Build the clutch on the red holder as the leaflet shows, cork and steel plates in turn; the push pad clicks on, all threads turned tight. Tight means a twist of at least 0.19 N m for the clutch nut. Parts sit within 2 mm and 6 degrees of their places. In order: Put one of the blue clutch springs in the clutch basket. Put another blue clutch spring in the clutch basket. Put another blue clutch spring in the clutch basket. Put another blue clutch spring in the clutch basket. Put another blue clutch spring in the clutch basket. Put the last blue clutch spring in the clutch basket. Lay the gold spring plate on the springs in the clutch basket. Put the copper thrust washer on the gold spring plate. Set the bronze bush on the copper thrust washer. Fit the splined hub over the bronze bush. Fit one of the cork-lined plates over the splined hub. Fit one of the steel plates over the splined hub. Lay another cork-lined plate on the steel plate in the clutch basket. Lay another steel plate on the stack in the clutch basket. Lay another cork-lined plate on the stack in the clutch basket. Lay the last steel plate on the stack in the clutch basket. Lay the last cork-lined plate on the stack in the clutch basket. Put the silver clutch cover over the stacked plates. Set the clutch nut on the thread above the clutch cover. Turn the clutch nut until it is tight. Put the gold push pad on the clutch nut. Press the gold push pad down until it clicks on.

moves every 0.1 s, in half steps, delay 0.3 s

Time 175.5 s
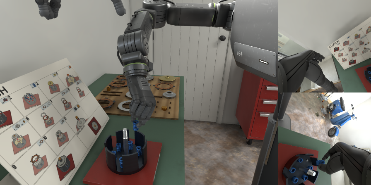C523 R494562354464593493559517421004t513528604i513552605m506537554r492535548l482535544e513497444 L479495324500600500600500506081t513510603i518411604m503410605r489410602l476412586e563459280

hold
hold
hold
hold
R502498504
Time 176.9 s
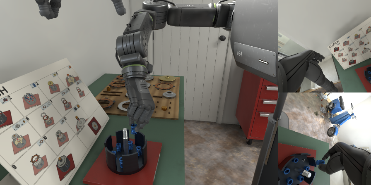C523 R493562352463593492558517421004t513528604i513552605m506537554r492535548l482535544e513497441 L479495324500600500600500506081t513510603i518411604m503410605r489410602l476412586e563459280

R500600502e503558486
R502590504e503554486
R502572502e503546486
R504548504
R502528502
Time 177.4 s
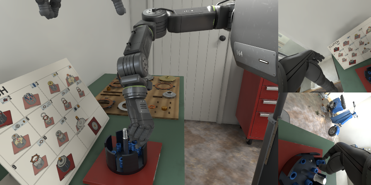C523 R493578352463593492558516421004t513528604i513552605m506537554r492535548l482535544e513505440 L479495324500600500600500506081t513510603i518411604m503410605r489410602l476412586e563459280

R502514502
R502506502
hold
hold
hold
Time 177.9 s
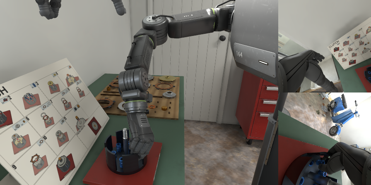C523 R493586352463593492558517421004t513528604i513552605m506537554r492535548l482535544e513511438 L479495324500600500600500506081t513510603i518411604m503410605r489410602l476412586e563459280

Rt500503499i501496499
Rt501500500i500499500
Rt500499500i500501500
Rt500499500i500502500
Rt500498500i500502500
Rt500498500i500502500
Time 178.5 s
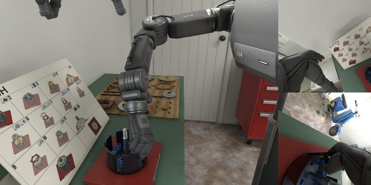C523 R493586352463593492558517421005t513527604i513552606m506537554r492535548l482535544e513511438 L479495324500600500600500506081t513510603i518411604m503410605r489410602l476412586e563459280

Rt500498500
hold
R502492502
R502480502
R502456502m500500501r500500501l500500501
R502428502t500499500m500499504r500498503l500499503
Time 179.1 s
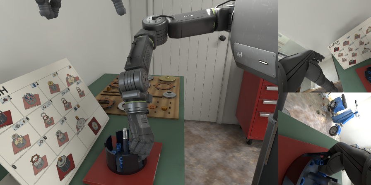C523 R493586352463593492558517421010t513524605i513555606m506537554r492535548l482535544e513511438 L479495324500600500600500506081t513510603i518411604m503410605r489410602l476412586e563459280

R504406504m500499505e497446516
R502392504m500500504r500499505l501498504e499436516
R504400502m499501503r500501503
R504418502m500500502r500501503
R502446502m500500502r500500502l500500501
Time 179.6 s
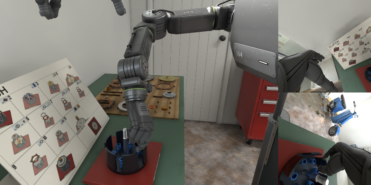C523 R493575352463592492558517421010t513523604i513555606m506536558r492533551l482534547e513506440 L479495324500600500600500506081t513510603i518411604m503410605r489410602l476412586e563459280

R502470502m500500502l500500501
hold
hold
hold
hold
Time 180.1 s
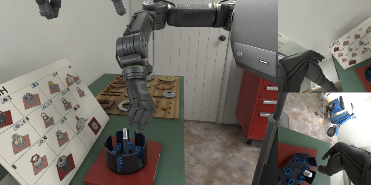C523 R493563352463593492558517421010t513523604i513555606m505537562r492534555l482532550e513498442 L479495324500600500600500506081t513510603i518411604m503410605r489410602l476412586e563459280

Rt500499500i500502500
Rt500492501i499510501
Rt500480502i499522501
Rt500472500i500528499
Rt500475497i501523497
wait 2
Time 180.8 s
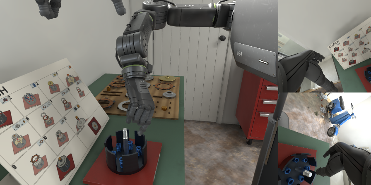C523 R493562352463593492558517421032t513510607i512572607m505537562r492533555l482532550e513497442 L479495324500600500600500506081t513510603i518411604m503410605r489410602l476412586e563459280

hold
hold
R505498518500506500500
R510498537500512498500t500507501i500497501
R519498573502522494500t500511498i499492501e508472564
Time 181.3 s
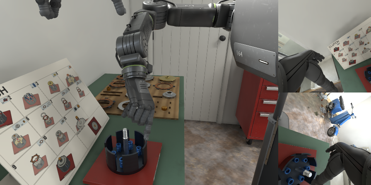C523 R493562352463593492558517421060t513490603i513589604m505537562r492533555l482532550e513497442 L479495324500600500600500506081t513510603i518411604m503410605r489410602l476412586e563459280

R529498606503532488500t500514493i499489497
R534498634505540486500t500513487i500488491
R539500650505544482500t500510489i500489487e536464626
R540502658503548482500t500507493i501490490e549468635
R540502660503548480500t500503498i500497495e559478635
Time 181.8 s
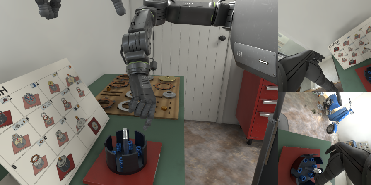C523 R495562361465593496551516416044t513501601i512580605m505537562r492533555l482532550e514494450 L479495324500600500600500506081t513510603i518411604m503410605r489410602l476412586e563459280

R540504660501550480500t500503500i500497499e571490636
R542506660501550480500t500502500i500498500e585498639
R542510660499550480500t500507499i501492498m500500499r500501498l500501499e599510638
R542512660499550480500t500502499i500497499m500500501r500501500l500501500e617536641
R540512662497550482500t501508498i501492498m500500498r500500499l500500499
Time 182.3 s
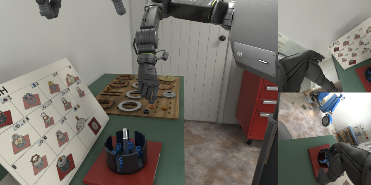C523 R503563394478597508522513403026t513513591i513567592m505537562r492533555l482532550e523488475 L479495324500600500600500506081t513510603i518411604m503410605r489410602l476412586e563459280

R542514662497550482500t500497500i499503501m500500501r500500501l500500501
R540516662497550482500
R540520662495548482500t500495501i499505501m500500501r500500501
R540522662493550482500
R540522662493550482500
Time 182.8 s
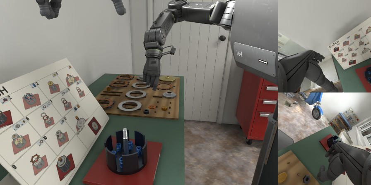C523 R511565425492599510490509401019t513517590i514562591m505537562r492534555l482533550e546494502 L479495325500600500600500506081t513510603i518411604m503410605r489410602l476412586e563459280

R542524662491550483500
R540524664491550485500
R542526664489550485500
R542528664489550487500
R542530664489550487500
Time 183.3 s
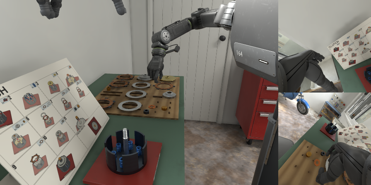C523 R518569456506600504459506409024t514514590i513565591m505537562r492534556l482533550e580505516 L479495325500600500600500506081t513510603i518411604m503410605r489410602l476412586e563459280

R542530664487550489500e585522485
R542530664487550489500e567524484
R542530664485550491500e553524485
R542532664486550493500e535522488
R542534664486550493500e521518491
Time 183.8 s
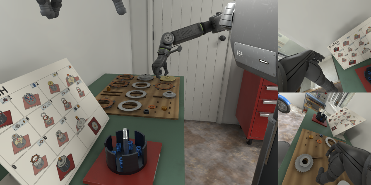C523 R525574483514599493434504425024t514514590i513565591m505537562r492534556l482533550e603511515 L479495325500600500600500506081t513510603i518411604m503410605r489410602l476412586e563459280

R544534664486550495500e504520496
R544534664486550495500e490520499
R544534660486550497500
R541530650486546497500
R534524622490538499500
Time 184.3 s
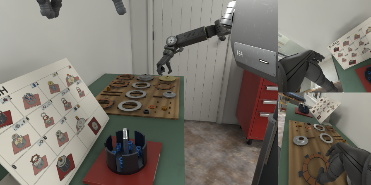C523 R534581517514596476412501453024t514514590i513565591m505537562r492534556l482533550e611515512 L479495325500600500600500506081t513510603i518411604m503410605r489410602l476412586e563459280

R526516589494528500500e466520502
R515508553498518500500
hold
hold
hold
